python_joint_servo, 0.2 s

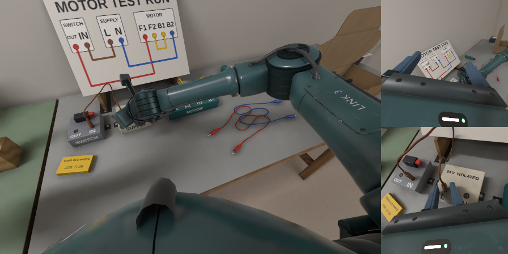R joints 88 6 -107 89 -140 42 69, 530 150 63, 56 52 -64, 68 -73 1, 27. L joints 52 52 23 139 -97 88 2, 354 256 460, 87 -49 -7, -47 -77 -43, 110. Torso joints 375. Base. Head -9 49. Camera 107 -12 450, 65 -10 -75, -15 -99 0
right.servo_j([1.539, 0.101, -1.865, 1.551, -2.451, 0.730, 1.198])
right.gripper.move(0.027)
left.servo_j([0.901, 0.908, 0.395, 2.432, -1.692, 1.541, 0.036])
left.gripper.move(0.110)
torso.move(0.375)
base.move(0.000, 0.000, 0.000)
head.move(-0.149, 0.850)

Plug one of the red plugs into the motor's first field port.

right.servo_j([1.559, 0.162, -1.847, 1.643, -2.425, 0.755, 1.229])
left.servo_j([0.910, 0.912, 0.387, 2.429, -1.691, 1.540, 0.040])
torso.move(0.374)
